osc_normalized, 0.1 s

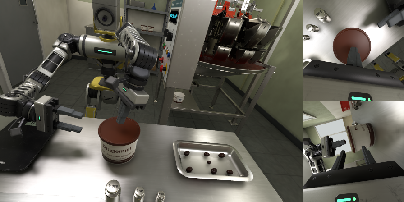R 598 25 1008, 7 99 -14, -1 -14 -99, 50. L 607 162 1044, 10 -23 -97, -80 -59 6, 0. Camera 1008 204 1355, -86 10 -50, 2 99 15

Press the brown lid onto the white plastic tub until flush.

[0.000, 0.000, 0.000, 0.000, 0.000, 0.000, 0.10, 0.000, 0.001, -0.045, 0.003, -0.004, -0.016, 1.00]
